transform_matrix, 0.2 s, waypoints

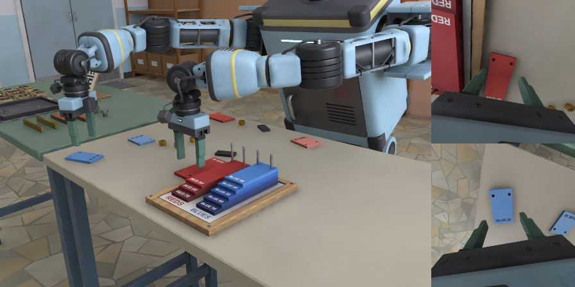R 637 -422 67, -1 -1 -100, -91 -42 2, 69. L 524 -112 39, 0 -1 -100, -10 -100 1, 69. Base. Camera 1211 630 434, -68 -65 -33, -68 74 -5
right matrix: 0.419 -0.908 -0.013 0.637 -0.908 -0.419 -0.012 -0.422 0.006 0.017 -1.000 0.067; gripper: 0.069
left matrix: 0.995 -0.098 -0.004 0.524 -0.098 -0.995 -0.007 -0.112 -0.004 0.008 -1.000 0.039; gripper: 0.069
base: 0.000 0.000 0.000

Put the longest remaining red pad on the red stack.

right matrix: 0.295 -0.956 -0.009 0.640 -0.955 -0.294 -0.019 -0.437 0.015 0.014 -1.000 0.046
left matrix: 0.995 -0.099 -0.002 0.523 -0.099 -0.995 -0.009 -0.112 -0.002 0.009 -1.000 0.038
